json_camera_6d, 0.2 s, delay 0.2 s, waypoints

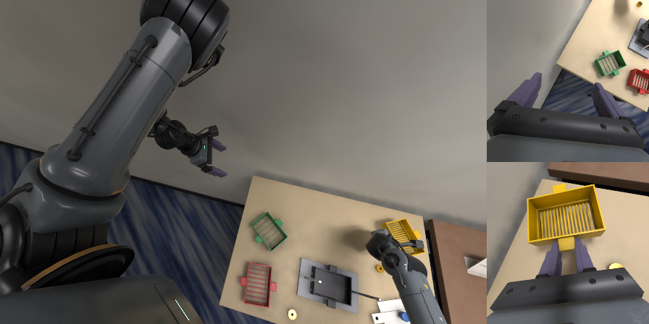R 567 311 750, 65 22 73, 21 87 -44, 27. L -77 -4 682, 58 34 74, 7 89 -46, 94. Base. Head 46 63. Camera 871, 0 -45 -89
{"right": {"position": [0.567, 0.311, 0.750], "rotation": [0.733, -0.440, -0.518, 0.210, 0.871, -0.443], "gripper": 0.027}, "left": {"position": [-0.077, -0.004, 0.682], "rotation": [0.809, -0.316, -0.495, 0.067, 0.887, -0.457], "gripper": 0.094}, "base": [0.000, 0.000, 0.000], "head": [0.797, 1.099]}

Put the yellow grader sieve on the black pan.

{"right": {"position": [0.486, 0.307, 0.695], "rotation": [0.654, -0.626, -0.425, 0.488, 0.778, -0.395], "gripper": 0.000}, "left": {"position": [-0.077, -0.004, 0.682], "rotation": [0.813, -0.314, -0.491, 0.072, 0.890, -0.451], "gripper": 0.094}, "base": [0.000, 0.000, 0.001], "head": [0.797, 1.099]}
